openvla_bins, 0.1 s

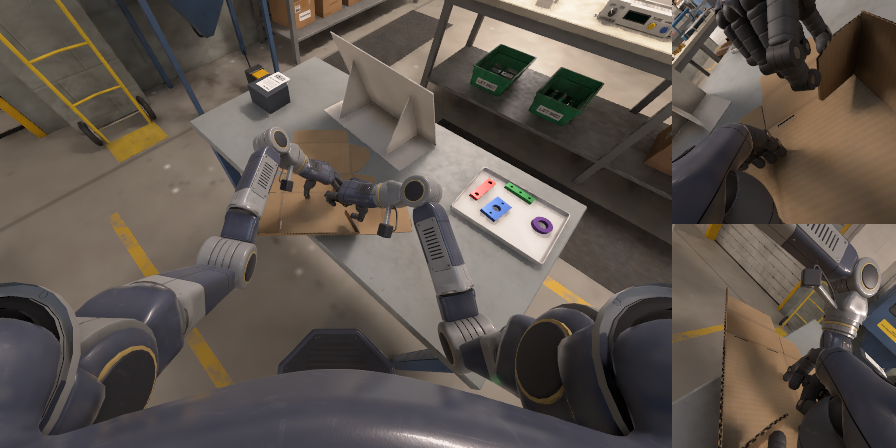R 18 -35 690, -26 36 89, -87 -50 -5, 29, tips 16 17 107, 16 78 107, 6 44 74, -10 40 66, -21 39 60. L -41 -92 786, 1 48 88, -99 10 -5, 81, tips 14 2 124, 21 -95 126, 4 -94 125, -12 -96 122, -28 -97 106. Base. Head 0 60. Camera 1453, 0 -50 -87

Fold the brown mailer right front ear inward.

124 130 127 128 123 122 78 128 128 128 128 128 128 128 128 128 128 128 128 128 128 128 128 128 128 128 128 128 217 128 128 128 128 128 128 128 128 128 128 128 128 128 128 128 128 128 128 128 128
